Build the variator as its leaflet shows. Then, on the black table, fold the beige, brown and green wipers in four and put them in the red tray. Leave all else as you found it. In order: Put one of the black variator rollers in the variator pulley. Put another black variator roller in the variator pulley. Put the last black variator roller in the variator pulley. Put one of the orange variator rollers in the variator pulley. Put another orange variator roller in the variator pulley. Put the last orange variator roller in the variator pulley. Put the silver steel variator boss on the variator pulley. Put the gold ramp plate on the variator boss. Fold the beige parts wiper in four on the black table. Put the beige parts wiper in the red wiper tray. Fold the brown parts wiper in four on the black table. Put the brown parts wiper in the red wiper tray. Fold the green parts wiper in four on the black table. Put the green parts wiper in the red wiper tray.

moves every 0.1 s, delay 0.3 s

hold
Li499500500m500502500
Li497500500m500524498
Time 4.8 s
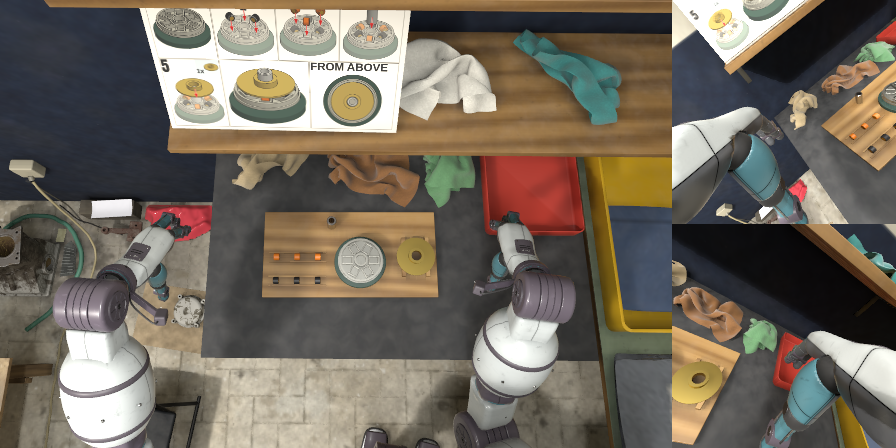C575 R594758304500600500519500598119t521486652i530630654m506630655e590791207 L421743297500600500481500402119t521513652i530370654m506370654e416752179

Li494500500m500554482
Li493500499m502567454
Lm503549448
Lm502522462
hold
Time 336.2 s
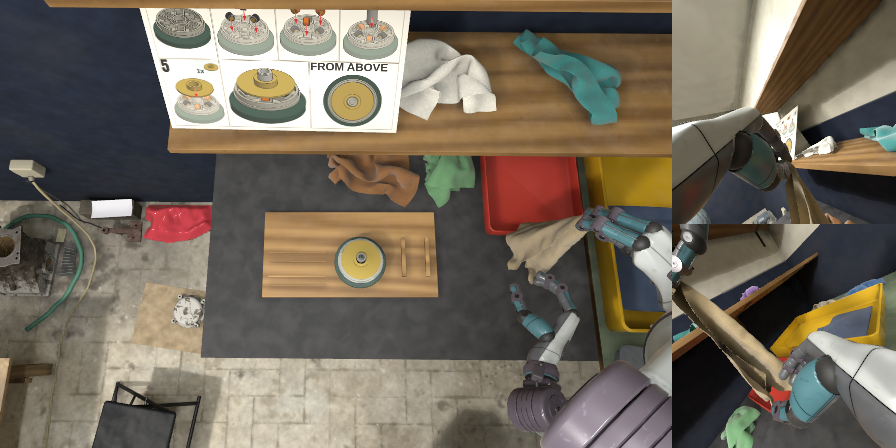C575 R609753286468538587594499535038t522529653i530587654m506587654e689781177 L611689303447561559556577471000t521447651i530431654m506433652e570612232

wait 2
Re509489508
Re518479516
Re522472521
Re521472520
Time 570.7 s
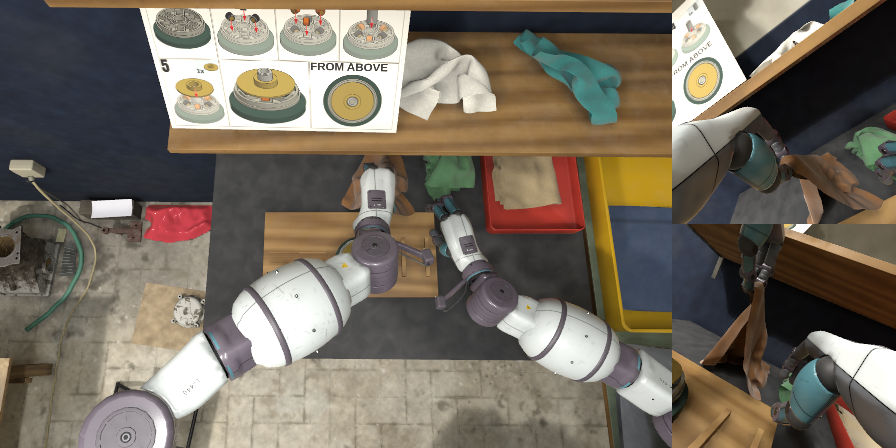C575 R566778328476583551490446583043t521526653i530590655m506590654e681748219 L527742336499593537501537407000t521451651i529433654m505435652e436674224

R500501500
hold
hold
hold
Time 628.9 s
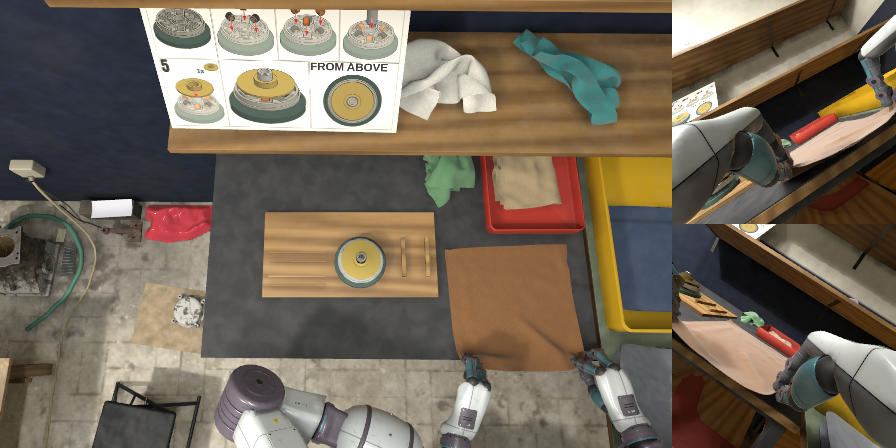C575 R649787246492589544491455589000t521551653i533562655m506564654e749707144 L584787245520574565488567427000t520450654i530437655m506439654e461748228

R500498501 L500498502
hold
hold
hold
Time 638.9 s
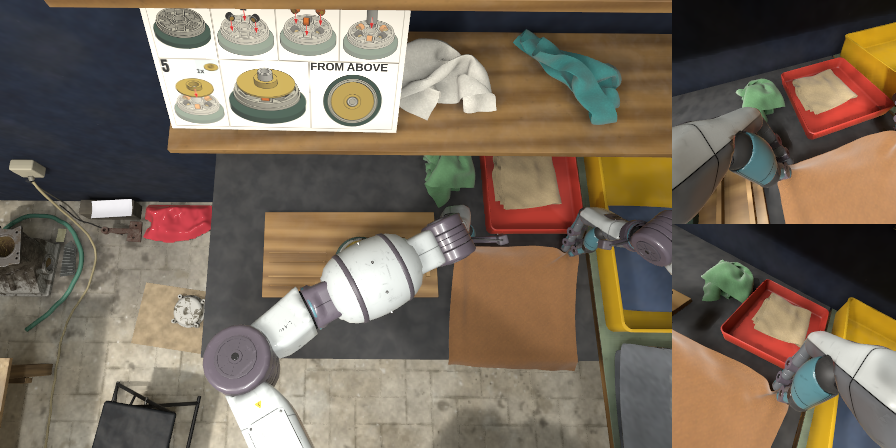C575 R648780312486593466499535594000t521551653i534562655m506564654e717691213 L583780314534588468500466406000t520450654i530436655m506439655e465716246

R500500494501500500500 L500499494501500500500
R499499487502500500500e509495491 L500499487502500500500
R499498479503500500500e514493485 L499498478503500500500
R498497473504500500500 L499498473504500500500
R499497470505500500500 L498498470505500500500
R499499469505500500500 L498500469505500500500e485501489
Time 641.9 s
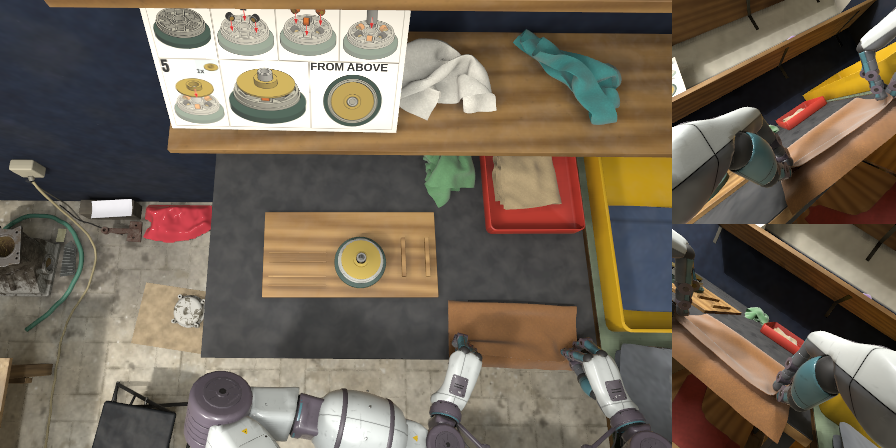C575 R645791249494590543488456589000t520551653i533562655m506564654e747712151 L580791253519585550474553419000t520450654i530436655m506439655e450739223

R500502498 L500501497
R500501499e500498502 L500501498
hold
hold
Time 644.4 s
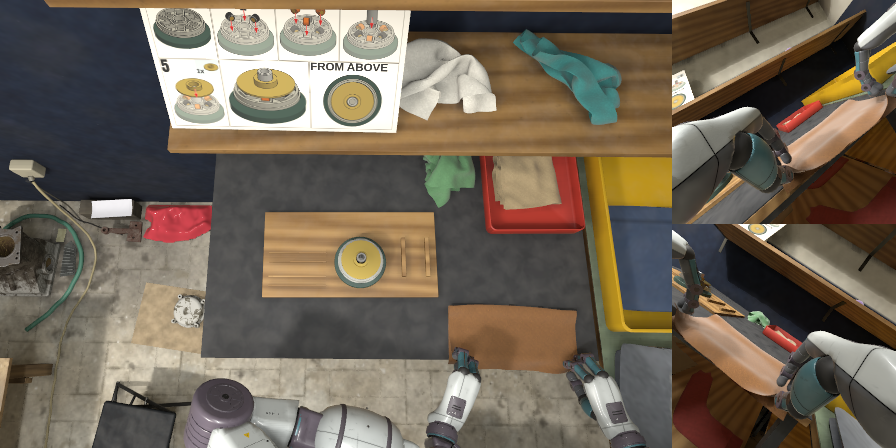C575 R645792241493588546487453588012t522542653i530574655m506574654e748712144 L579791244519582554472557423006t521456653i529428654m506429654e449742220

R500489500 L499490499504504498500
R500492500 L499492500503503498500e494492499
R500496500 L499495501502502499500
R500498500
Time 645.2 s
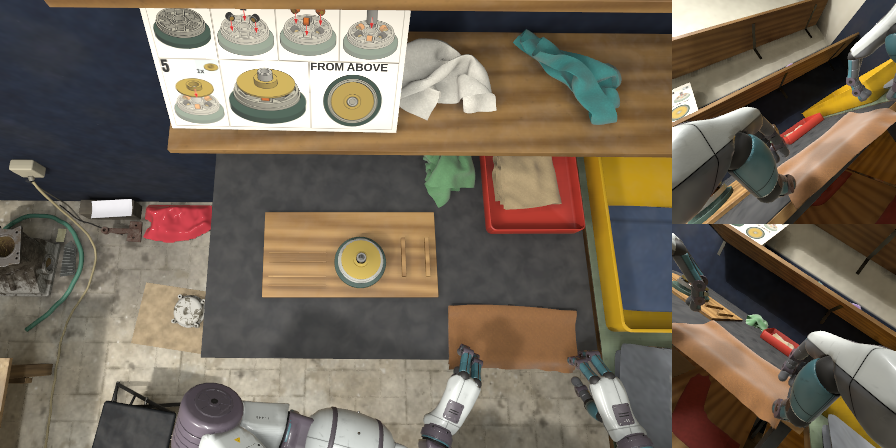C575 R645786240493588546487453588032t521532653i530584654m506585654e749710143 L578786244526577559469564430032t521468653i530415654m506416654e445739219

hold
R502495507499498499500t500496500i500504500m500504500 L507500500502499499500t500504500i500497500m500496500
R503489515496495499500t500494500i500506500m500506500e501486505 L515501499503498499500t500507500i500494500m500493500
R506481525494492498500e502478507 L525502498505497498500t500509500i500492500m500492500
R507478531492490498500i500503500e502474510 L531503498506495498500t500506500
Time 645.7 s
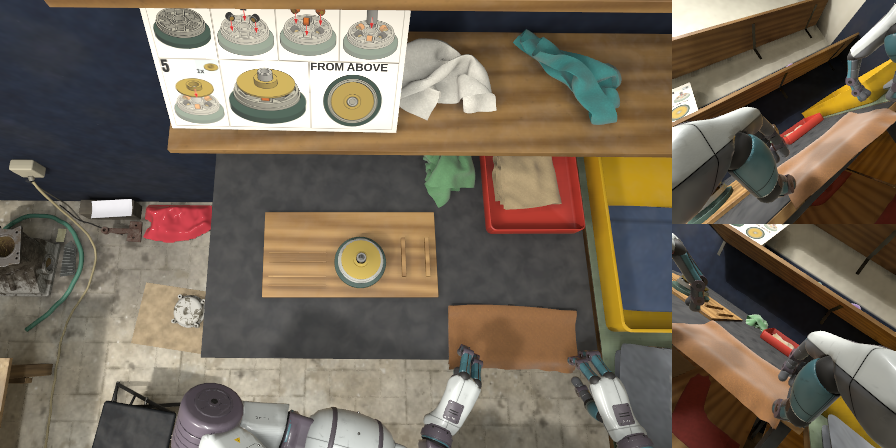C575 R645786240493588546487453588032t521532653i530584654m506585654e749710143 L578786244526577558469564430032t521468653i530415654m506416654e445739219

R506478531491489498500 L534505497506495498500m500497500
R505481529490488498500t500499500i500501500m500501500 L534505496506495498500e546536509
R504485525491487498500t500495500i500504500m500504500 L533507495506496498500e545533507
R503489524492485498500t500492500i500508500m500508500 L533509495505496498500e545530505
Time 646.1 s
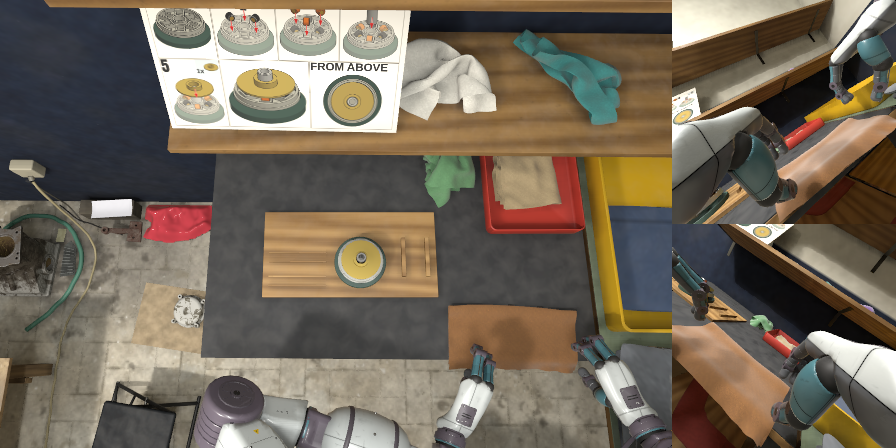C575 R647780248492592539478460589044t521526653i530590655m506590654e750702145 L587786244525573564473569432047t521476653i530408654m506408654e456748222

R501492522492484499500t500492500i500508500m500508500 L534512496505496499500e543528502
R499493522492484499500m500505500e493468530 L532514496504497499500e541526499
R497494520493484498500e491469533 L526515497504497499500e533522497
R495495518493485498500e487465536 L519514497503497499500e526517496
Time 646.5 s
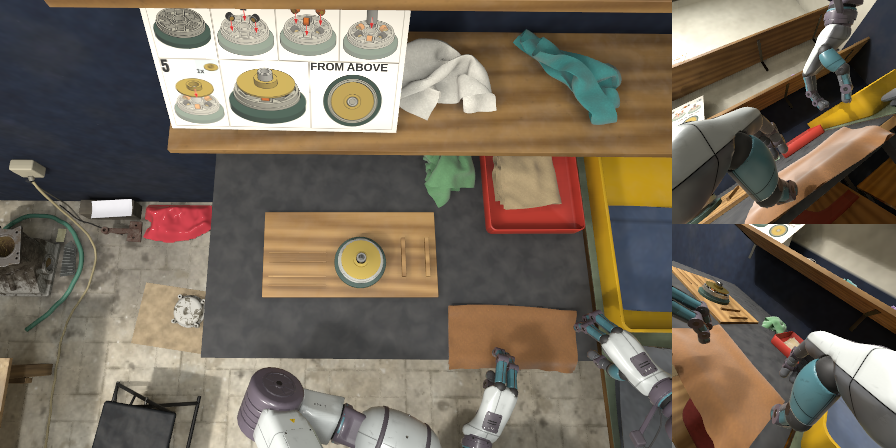C575 R648774260489596524457473587055t521521653i530596655m506596654e749689155 L602789242522566571480575437049t521477653i530407654m506407654e478765225

R494494517494486498500e485463536 L512513499502498499500e517511497
R495496516494487498500e485471533 L507513501e509506498
R494497515494487498500e486487530 L504513503
R492497515493486498500e489500526 L503511504
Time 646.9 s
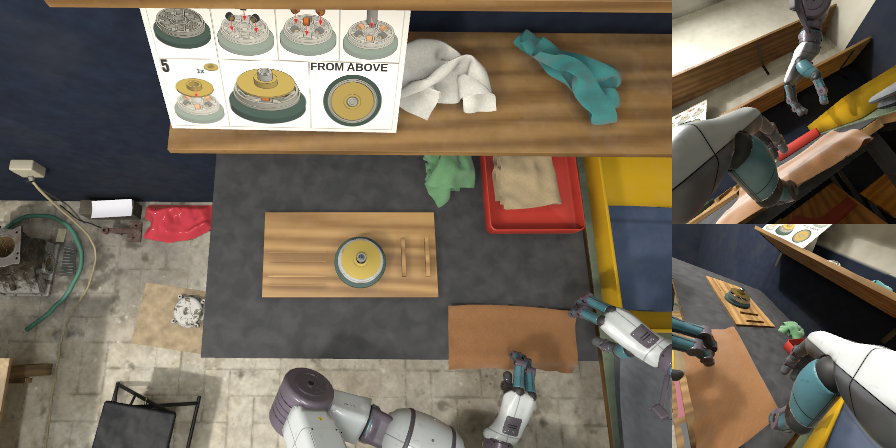C575 R647772267487598512439482577061t521517653i530599655m506599654e744676169 L612795241520562576484578440049t521477653i530407654m506407654e490772224

R490498515492484499500e489510527 L503509505
R488498514492483499500e486513531 L502505508
R487500513493483499500t500498500i500501500m500501500e485513531 L500502511500500500500
R487500512493483499500t500496500i500504500m500504500 L499501512
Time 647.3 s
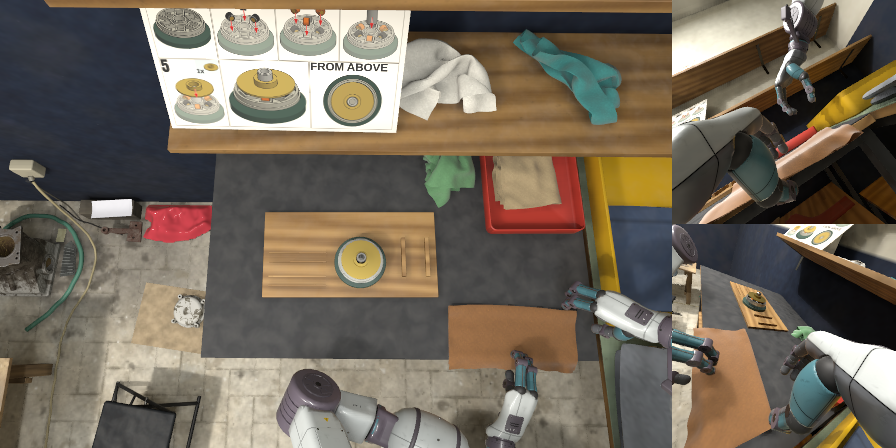C575 R645770272489599503427489567062t521517653i530599655m506599654e740673178 L613799242520562576485579440049t521477653i530407654m506407654e491773224

R488499512493483500500 L499497511
R487502511492483501500 L500498505
R485503511492483501500 L500494502
R483502511492483501500e474509535 L500492500
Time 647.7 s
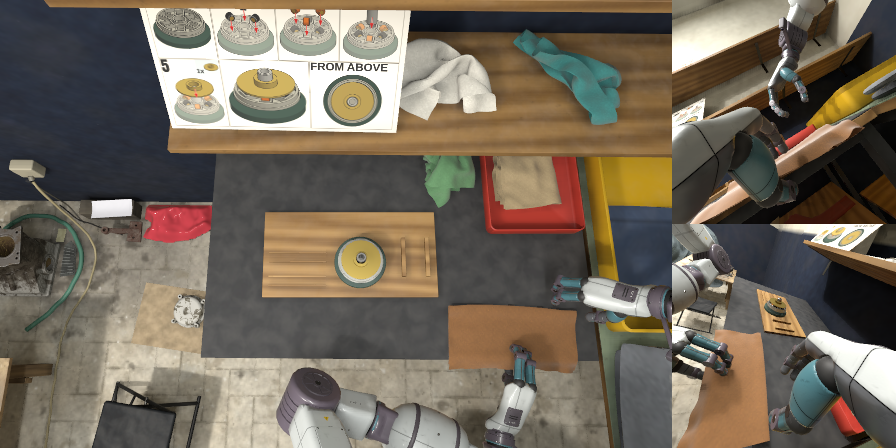C575 R640770277491599491413497549064t521516653i530600655m506600654e734678189 L614800246520561576485579441049t521477653i530407654m506407654e490772225

R482503511493483500500 L500491499
R481504510493484500500 L500490499
R481505508493484501500 L500490498
R484504506494487501500 L500490499e500497504
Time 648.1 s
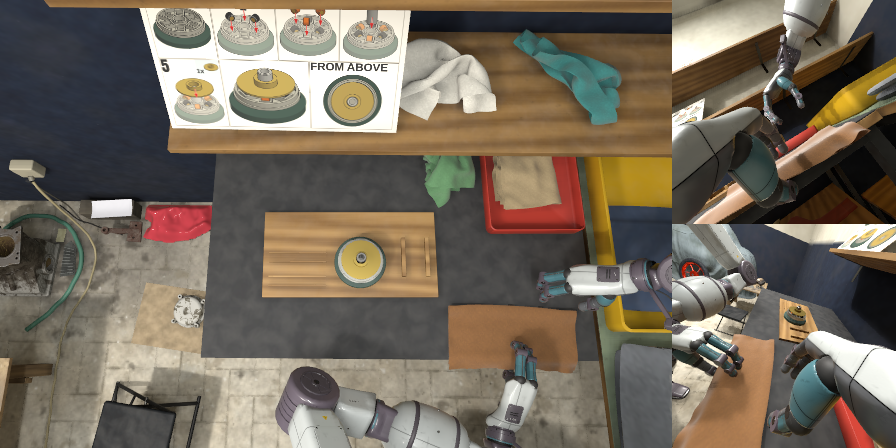C575 R634770281493597478404499527069t521514653i530603655m506603654e726684203 L614799247520562576484579440049t521477653i530407654m506407654e490771225

R488503505495491500500 L500491499e501497504
R493502502497495499500 L500493499e501497503
R496501501499497500500 L500495498
L500496499
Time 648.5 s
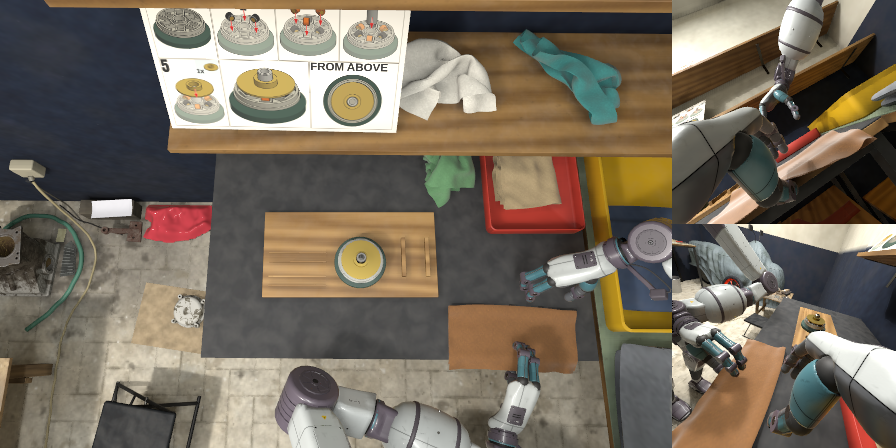C575 R627772284498595468400499505069t521513653i530603655m506603654e714689216 L614795247520562576484579440049t521477653i530407654m506407654e490771226

hold
hold
hold
Lt500498500i500501500m500502500
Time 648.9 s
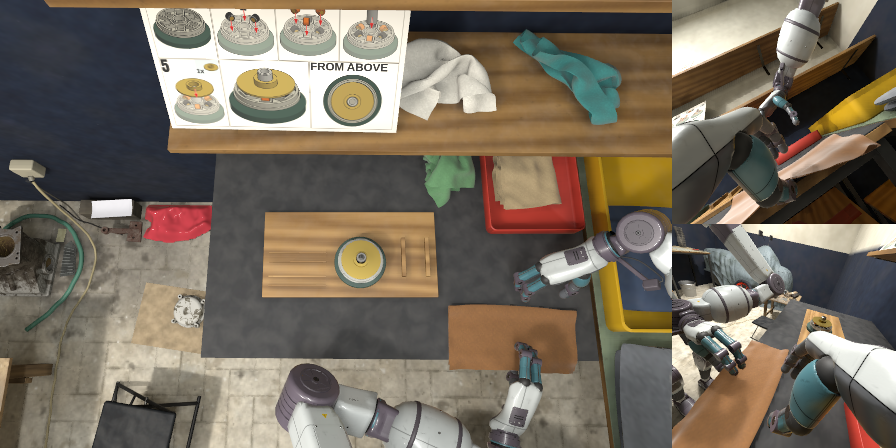C575 R625772284500594466400500500069t521513653i530603655m506603654e710690219 L614792246520562576484579440049t521477653i530407654m506407654e490770227

L500501499t500497500m500501500
L499502498t501490499i500505500m500503500
L499503498t500497500i500502500
L499503498t500496500i500504500m500505500
L500502498t499498500i500504500m500505500
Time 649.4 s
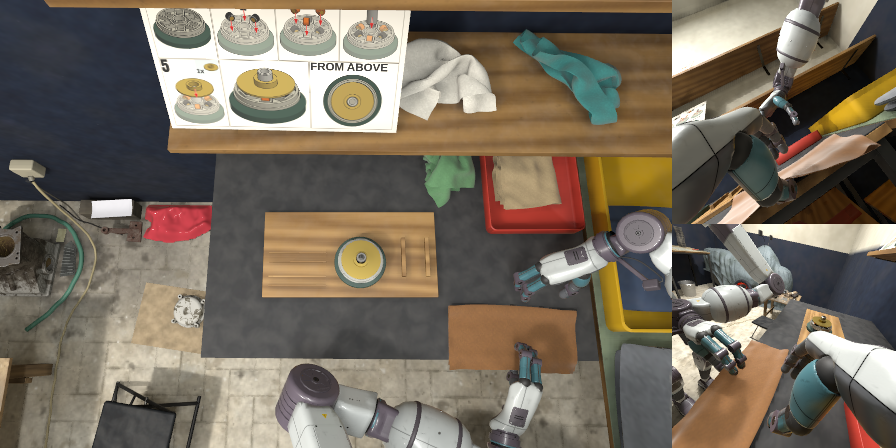C575 R625772284500594466400500500069t521513653i530603655m506603654e710689219 L614792246520562576484579440046t521475653i530408654m506408654e490770227

L500502498m500505500
L500502498t500497500i500504500m500505500
L499503498t500497500i500504500m500505500
L499503498i500504500m500505500
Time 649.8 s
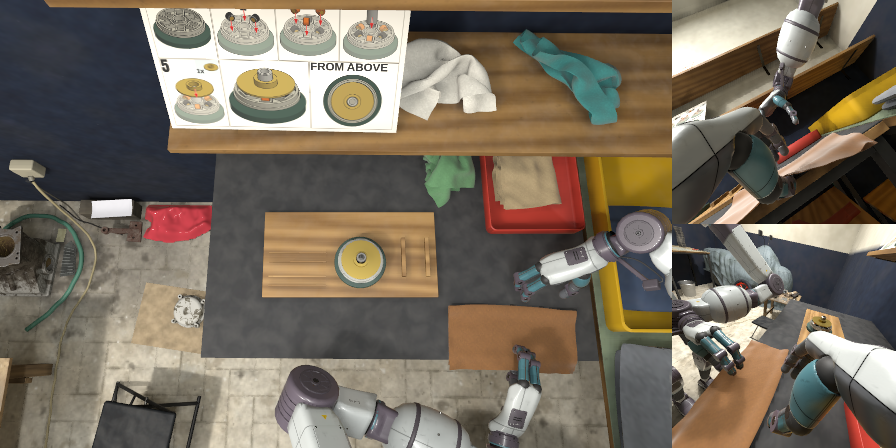C575 R625772284500594466400500500069t521513653i530603655m506603654e710689219 L613793245520562576484579441036t521469653i530413654m506413654e490770226

Lt500497500i500504500m500505500
L500502498t500497500i500504500m500505500
L500502498t500497500i500504500m500504500
L500503498t500497500i500504500m500504500
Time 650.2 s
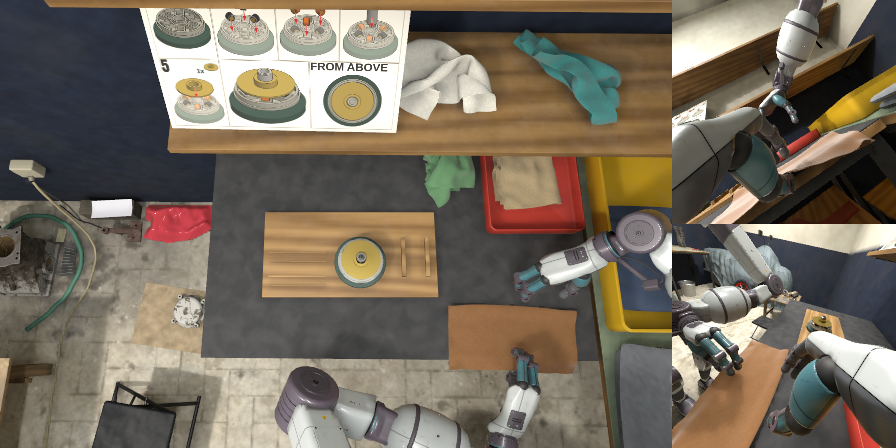C575 R625772284500594466400500500069t521513653i530603655m506603654e710689219 L613795245520562576484579440026t521466653i529418654m506420654e490771225

L499502499t500496500i500504500m500504500
L499502498t500495500i500504500m500505500
L499502498i500504500
L500502498t500496500i500504500m500504500
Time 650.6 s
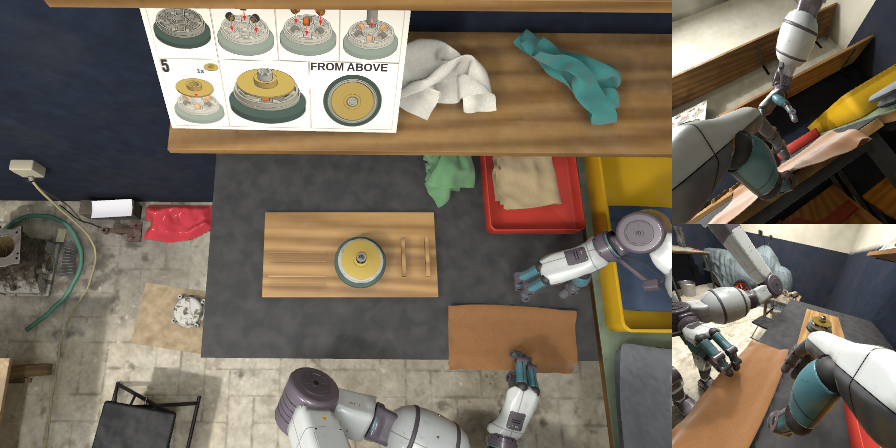C575 R625772284500594466400500500069t521513653i530603655m506603654e710689219 L613796244520562576484579440019t522463653i529423654m506425654e490771225

L500503498t500496500i500504500m500505500
Lt500496500i500504500m500505500
L500502499t500496500i500504500m500505500
Lt500496500i500505500m500505500
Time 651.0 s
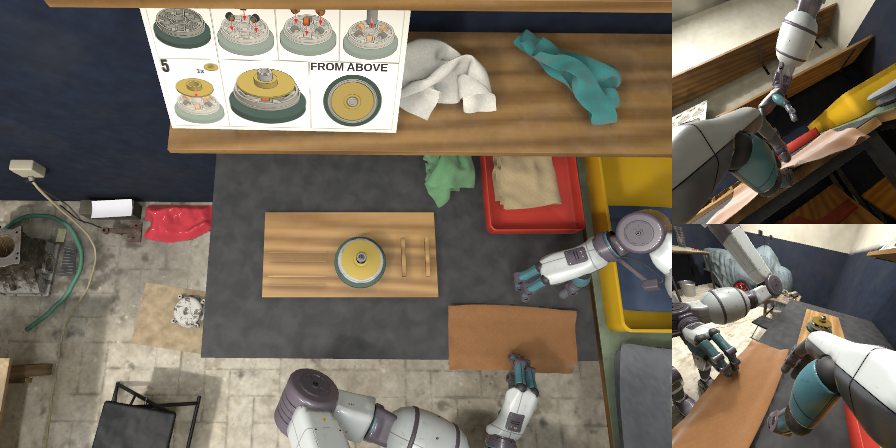C575 R625772284500594466400500500069t521513653i530603655m506603654e710689219 L613796243520561576484579441009t522458653i529427654m506430655e489772224

Lt500496500i500505500m500505500
Lt500496500i500505500m500505500
L500498499t500495500i500505500
L500497498t500493499i500506499m500502498e501498503
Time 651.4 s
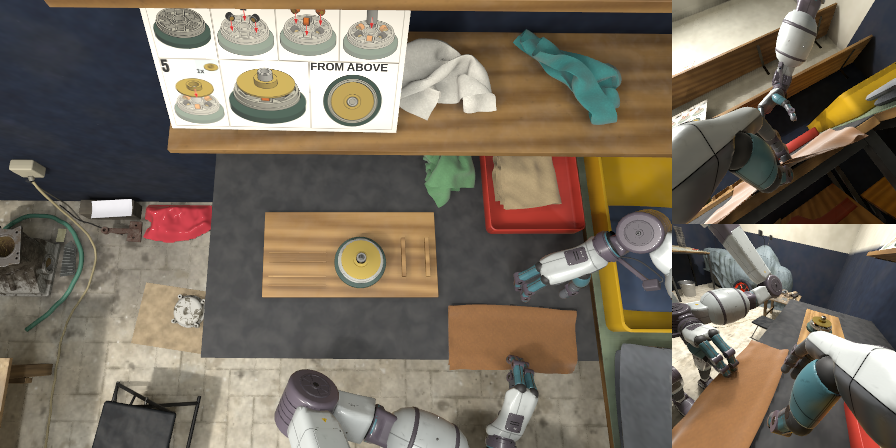C575 R625772284500594466400500500069t521513653i530603655m506603654e710689219 L613797243520561576484579441000t522454653i529432655m506435655e489772224

L500494498t500493498m500505498e501497504
L500491499t501484495i500511496m500506497
L500489499t502477492i499515494m501508497e498501498
L500488500t502475491i499517493m501508496e497504495
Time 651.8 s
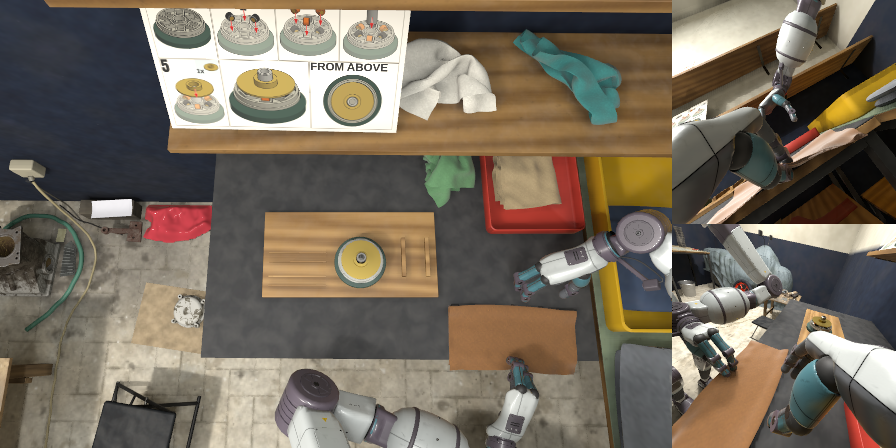C575 R625772284500594466400500500069t521513653i530603655m506603654e710689219 L613796242520562576484579441000t522454654i530435656m506438655e490772224

L500487500m501507496e497506493
L500486501500499500500e498505493
R500500500 L500484504500498500500
L501482506
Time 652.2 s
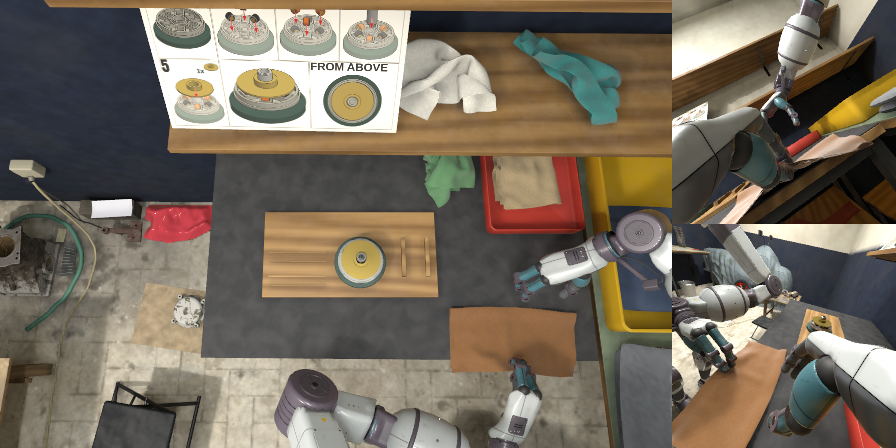C575 R625772284500594466400500500069t521513653i530603655m506603654e710689219 L613792242520562576484579440000t522453654i530435655m506440655e489772224

L501482509501498500500
L501481510
L501479512500498500500e504494510
L501478513e504492511
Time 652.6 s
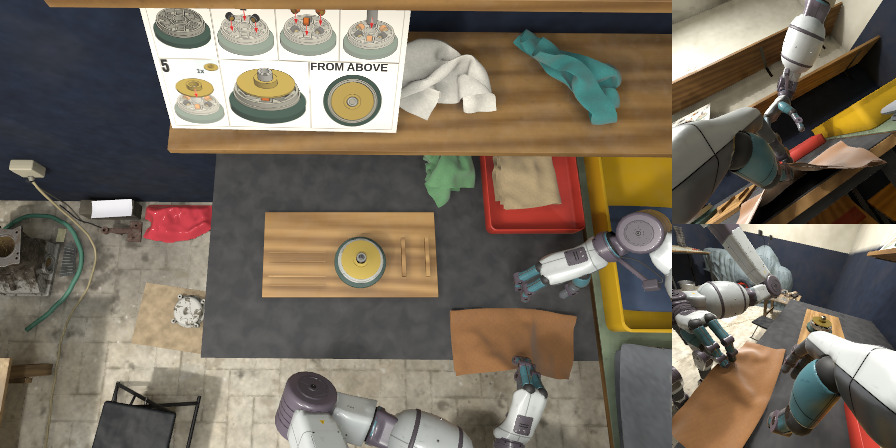C575 R625772284500594466400500500069t521513653i530603655m506603654e710689219 L613785244519562576485579440000t522453654i530436655m506440654e489773222

L501482512500499500500e503493509
L500486509e502496505
L500492505500499500500e501500500
L500495503e500504495
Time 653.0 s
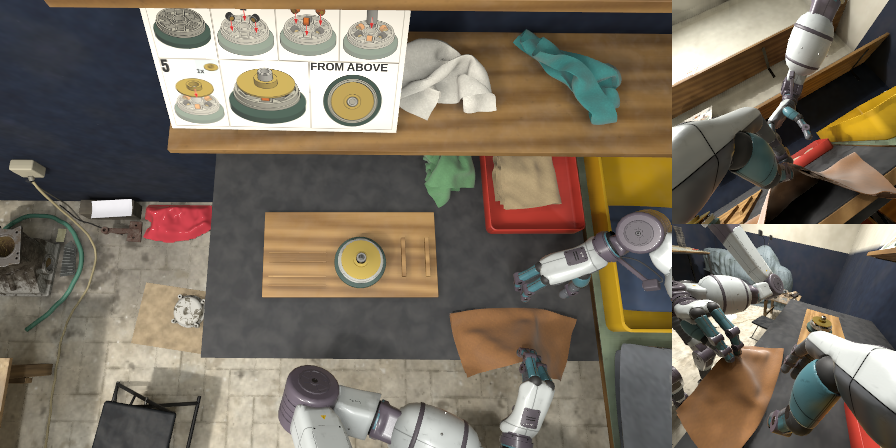C575 R625772284500594466400500500069t521513653i530603655m506603654e710690219 L613777249517562577487579440000t522453654i530436655m506440654e491771226

Le499504494
hold
hold
hold
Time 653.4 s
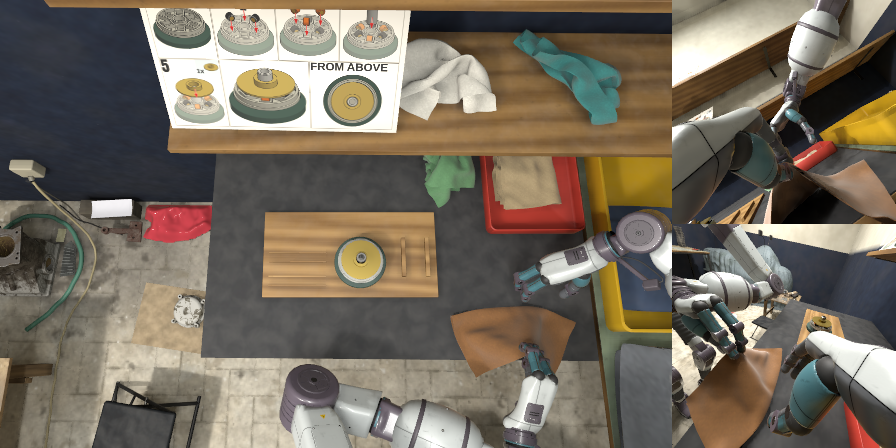C575 R625772284500594466400500500069t521513653i530603655m506603654e710689219 L613774251516562577487578439000t522453654i530436655m506440654e491771226

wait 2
R496503496t500498500i500502500m500502500
R491506492t500496500i500503500m500503500
R485511487e498501502
R482513485
R482515485
